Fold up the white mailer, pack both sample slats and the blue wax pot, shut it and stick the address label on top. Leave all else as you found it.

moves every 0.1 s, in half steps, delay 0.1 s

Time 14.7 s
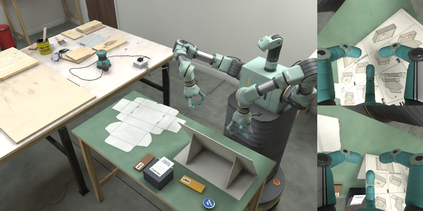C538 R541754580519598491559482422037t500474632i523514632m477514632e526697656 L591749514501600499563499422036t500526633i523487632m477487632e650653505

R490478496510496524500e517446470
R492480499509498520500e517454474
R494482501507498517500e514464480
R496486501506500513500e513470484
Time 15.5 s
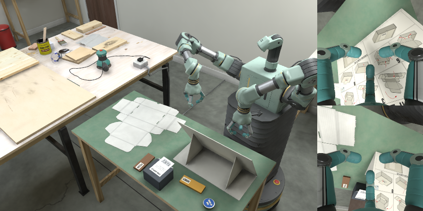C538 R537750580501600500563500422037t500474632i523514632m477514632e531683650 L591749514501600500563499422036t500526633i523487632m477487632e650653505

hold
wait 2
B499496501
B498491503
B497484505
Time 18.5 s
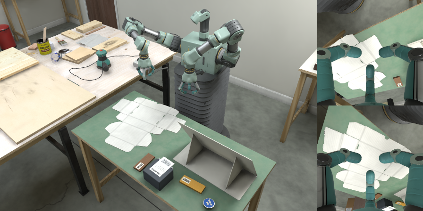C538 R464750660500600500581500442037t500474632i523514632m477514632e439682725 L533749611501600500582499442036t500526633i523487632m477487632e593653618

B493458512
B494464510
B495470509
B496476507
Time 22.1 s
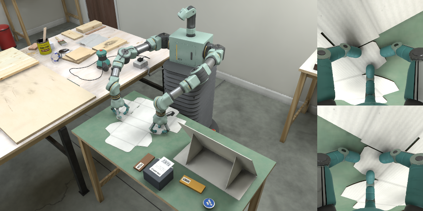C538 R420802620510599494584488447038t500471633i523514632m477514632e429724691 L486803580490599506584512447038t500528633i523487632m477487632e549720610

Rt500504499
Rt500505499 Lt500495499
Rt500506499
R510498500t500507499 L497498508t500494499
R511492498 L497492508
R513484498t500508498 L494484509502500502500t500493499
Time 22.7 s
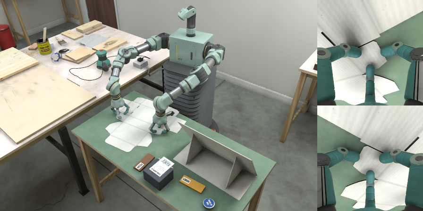C538 R420802620509599494584489447039t500470634i523514632m477514632e429724691 L485802580490599506584511448038t500529633i523487632m477487632e549720610

R513478496 L492478509
R515470496498500498500t500509497 L492470513t500491497
R519464495497500495500t500510496 L489464514503500505500
R524460492495500493500 L485460518505502507500t500489495
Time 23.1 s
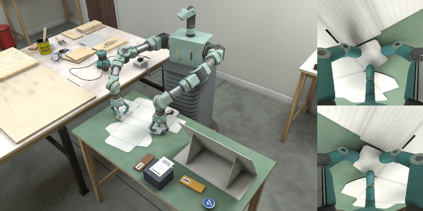C538 R421799620510599494584489447039t500470635i523514632m477514632e429722691 L485800580490599506585512448039t500531635i523487632m477487632e549718610

R530458489494498489500t500511494 L478458521508502512500
R540458482489498482500t500512494 L469458527511502518500t500487494
R548458478484498473500t500513494 L460460532518500525500
R556466471481498466500 L451466536521502532500t500486494
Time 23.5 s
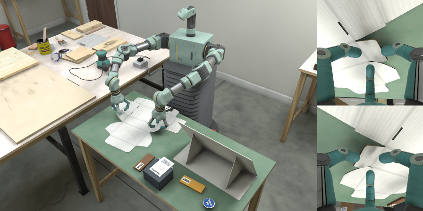C538 R423792618515598489583482448038t500472632i523514632m477514632e428719692 L482792581484598509584519449038t500530633i523487632m477487632e551715610

R560478470480498462500t500509498 L447478540524502537500t500489497
R556490471480500462500t500501503 L449490538524500537500t500497501
R555494473479502466500t500496505 L451494536521500534500t500503504
R555502473482500473500t500493507 L451502536516500527500t500507506
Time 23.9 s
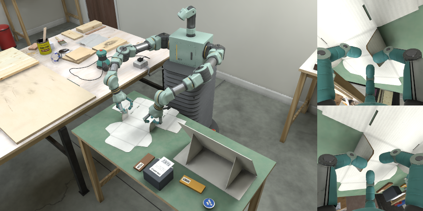C538 R433787613534592479578460452030t500484627i523514632m477514632e427721694 L473788588465591522578541452029t500515627i523487632m477487632e554717608

R555508473487500482500t500493505 L452510534511500520500t500507505
R551522474t500493504 L456522533505500509500t500507505
R546536477500500500500t500494502 L460536530500500500500t500506503
R536542480505500507500t500495501 L469540525495500493500t500506502
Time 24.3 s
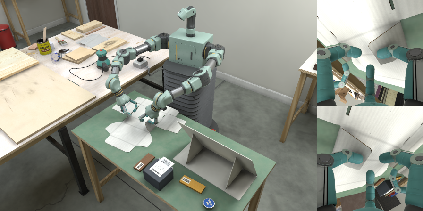C538 R442790607544586473573449455035t500476633i523514632m477514632e427727693 L464790593456586527573551455034t500523632i523487632m477487632e553723608

R526540488506500511500t500496501 L479538517493500491500
R515522494505500509500 L490520510493500491500
R504498503503500507500 L504500503t500502501
R488472512503500505500 L517474495
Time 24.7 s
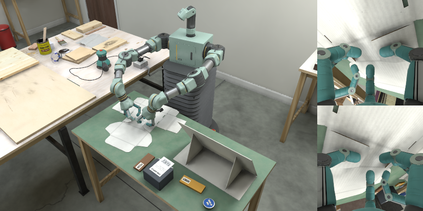C538 R445796605539589476576454454038t500472634i523514632m477514632e431729689 L460796595461589525575546453037t500527633i523487632m477487632e546726612

R472450522503502507500 L535450484497500495500
R456436531506502511500 L549436474494500489500
R447432536513500520500t500501499 L560432468487500480500t500499499
R442430541519500530500 L565432466481500470500t500498499
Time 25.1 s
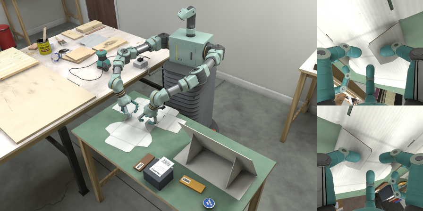C538 R440789608535591478577459452038t500471634i523514632m477514632e429724691 L466789592465591522577542452038t500529634i523487632m477487632e548721610

R443428539524500537500t500502499 L565428466476500463500
R454438533521500534500 L551438472479500466500
R472460520514500523500 L531460485488500478500
R490482510 L515482496
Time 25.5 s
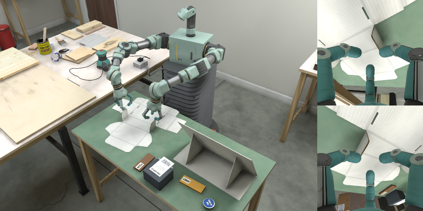C538 R430778614517598489583480448037t500473633i523514632m477514632e430712691 L476778586482598511583521448037t500527633i523487632m477487632e549708612

L506496501
hold
hold
hold
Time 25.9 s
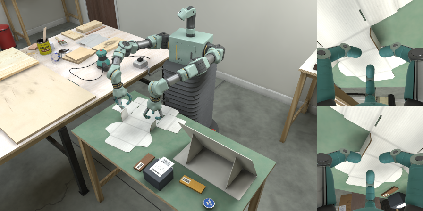C538 R429777615515599491584483448037t500473633i523514632m477514632e432710690 L477777585485598510583518448037t500527633i523487632m477487632e547706613

hold
R503498505 L503498505
hold
R503500505
R503498505 L503498505
hold
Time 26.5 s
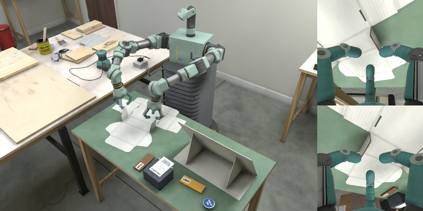C538 R429777615515599491584483448037t500473633i523514632m477514632e431710690 L477777585485598510583518448037t500527633i523487632m477487632e547706613

hold
hold
R519496519499494504500 L498496514496520501500
R536496537499488506500 L492494523494540501500
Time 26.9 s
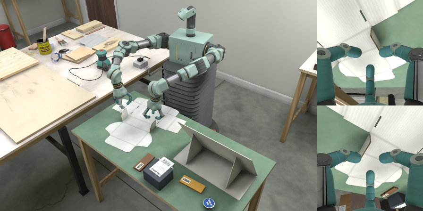C538 R429777615515599491584483448037t500473633i523514632m477514632e431710690 L477777586485598510583518448037t500527633i523487632m477487632e547706613

R552494551499482508500 L488492534492558501500
R555494556498482510500 L488490536492562501500
R555494556498482510500e484470534 L488490536492564501500
R554494554498482510500 L486492534491564503500
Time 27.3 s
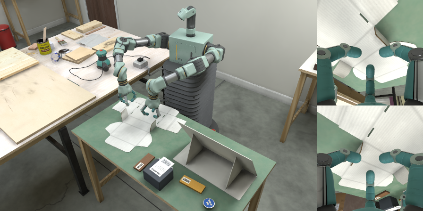C538 R437777623510599492589487456037t500473633i523514632m477514632e427706697 L474776591488599510563515424037t500527633i523487632m477487632e546705615

R554496554499480508500 L486494534491564503500
R558502554501480508500 L488500534491562503500
R559510557500480510500 L488510534492562501500
R561518559500480510500 L488518536492562501500
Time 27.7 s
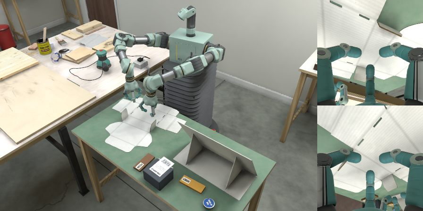C538 R446777632506599492594492467037t500473633i523514632m477514632e425700703 L472776596490599509530511405037t500527633i523487632m477487632e543704616

R563522561498478510500 L486526536492562501500
R563526561498478510500 L486528534491562503500
R565528562498476510500 L486530534491564503500
R565528562500478512500 L488530534491564503500
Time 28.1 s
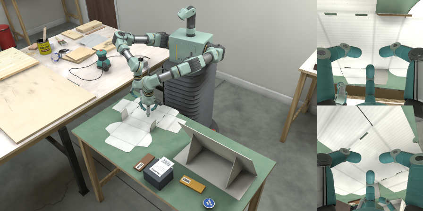C538 R456781642501600491598497479037t500473633i523514632m477514632e424699706 L469781602492599507494507400037t500527633i523487632m477487632e540706618

R565528562500478512500 L488530534491562503500
R563530559500478512500 L488532533492560501500
R554540552499482508500 L491546527494550501500
R543552544499486506500e509522473 L492560521496536501500
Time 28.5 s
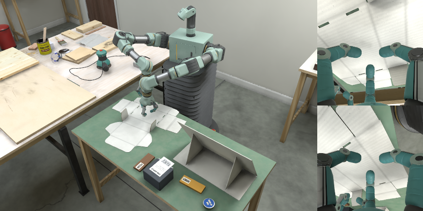C538 R466787652495599490600505492037t500473633i523514632m477514632e425698704 L466786607494600505458502409037t500527633i523487632m477487632e537708619

R528562529 L498574512498520502500
R517566517 L501574506
R509560508 L504566503
R503548505 L504550501
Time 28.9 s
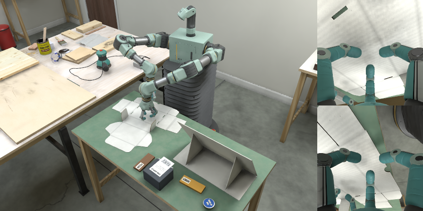C538 R470797657493599490600506496037t500473633i523514632m477514632e426703700 L465799609494600504447501415037t500527633i523487632m477487632e535715620

R502530500 L502536502
R502516500 L504528503
R500508498 L503532505
R498504498 L504536503i501500503
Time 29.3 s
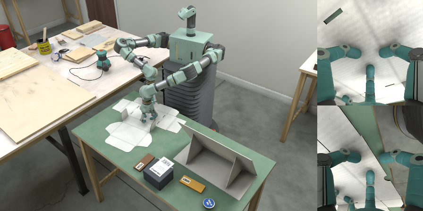C538 R471803657493599489600506496037t500473633i523513632m477514632e425708698 L465803609493600503447499415036t500526632i522487630m477487632e534720620

R495502493 L504538503t500501501i502499503m501500500
R490502486 Lt500498500i498501502m504502499
R487502482i501500502 Lt500495499i494504500m508505497
R487502480 L505536505t500492498i490507498m512507494
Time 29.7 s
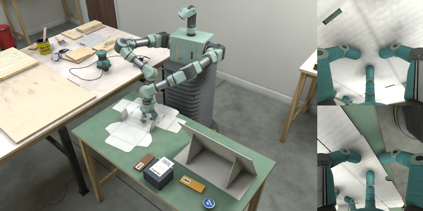C538 R470803656493599490600506496037t500474633i523513632m477514632e425709698 L465803609493600503447499415035t500526630i522486628m479488631e533721620

R491502484 Li490507498m511506495
R492502486 Li495504501m505503498
R494500489 Lt500499503i500501503m498499502
R493498491500500500500i496497501 Lt500503505i503499505m494497504
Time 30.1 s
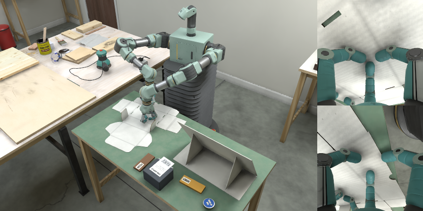C538 R469803654494599490600506496040t500474633i527516633m477514632e425709698 L465804608494600502447499415016t500519626i514492625m489494626e533721620

R495496491i494496501 Lt500504505i504498506m493496504
R495492491502500498500 Lt500505505i505497506m493496504
R495486491505500497500i492495499 Lt500506505i506496506m493496504
R494480489507500495500i491494498 Li507496507m493496505
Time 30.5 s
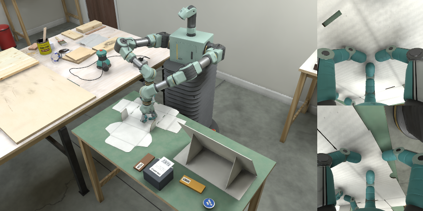C538 R469802654495600492600505497041t500473633i528516635m477514632e426708698 L465804608494600502447499415018t500519627i514492625m486492627e533721620

R492472488507500495500i489494496e506478501 Lt500507506
R490464486507500495500i488493495e506474503
R489460482503502496500i487493494 Li508495507m493496505
R492460485i495498497
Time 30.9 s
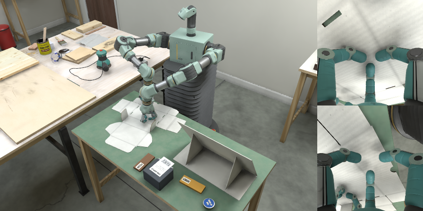C538 R467797652497600496600502497035t500473633i521511633m477514632e426706699 L465804608494600503448499415019t500519627i514492625m485492627e534721620

R496472497493502503500i503502500
R506486511486502508500i505503501
R519508532475500518500
R527522541468498523500i503502501
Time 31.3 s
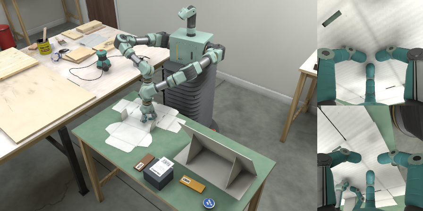C538 R467793652495600492600504495035t500474633i521512632m477514632e426702700 L465804608493600503448499415020t500519627i514492625m484491628e534721620

R525522535473496518500e502516490
Lm494496505
hold
L503530509502502498500
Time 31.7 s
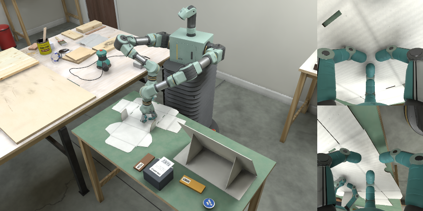C538 R470796657486597478599513495037t500474633i523513633m477514632e426703699 L465804608493600503448499415020t500519627i514492625m484491628e534721620

hold
hold
Li508495507
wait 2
R498500498
R496500497
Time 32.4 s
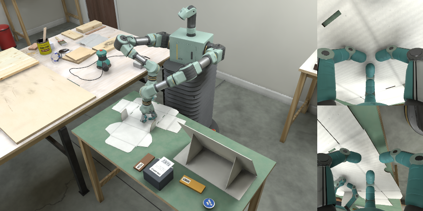C538 R470796657486597478599513495037t500474633i523513633m477514632e426704699 L465804608494600502447499415020t500519627i514492625m484491628e533721620

hold
hold
hold
R496516499514500492500
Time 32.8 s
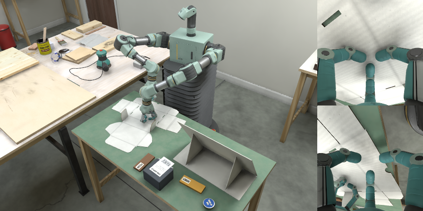C538 R470797656486597478599513495037t500474633i523513633m477514632e426704700 L465804608494600502447499415020t500519627i514492625m484491628e533721620

R494530501525498486500
R494538499523498486500
R496532499514498490500
R498522500
